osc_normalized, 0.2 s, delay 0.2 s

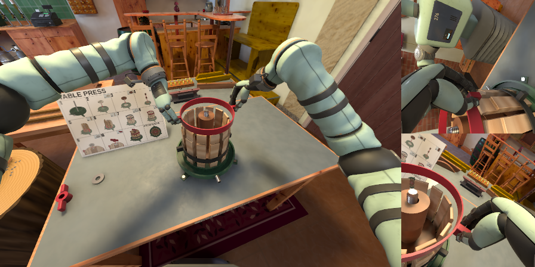R 587 -126 254, -9 26 -96, 95 31 0, 5, tips 12 28 104, 20 46 105, 6 46 105. L 521 69 255, 11 -35 -93, 95 32 0, 5, tips 12 -31 104, 18 -49 104, 4 -49 105. Base. Head 0 32. Camera 197 -11 518, 70 0 -71, 0 -100 -1

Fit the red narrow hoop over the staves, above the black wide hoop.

[0.002, 0.005, -0.021, 0.000, 0.000, 0.000, 1.00, 0.000, 0.000, 0.000, 0.000, 0.000, 0.000, 0.000, 0.000, 0.000, -0.004, 0.004, -0.019, 0.000, 0.000, 0.000, 1.00, 0.000, 0.000, 0.000, 0.000, 0.000, 0.000, 0.000, 0.000, 0.000, 0.000, 0.000, 0.000, 0.000, 0.000]
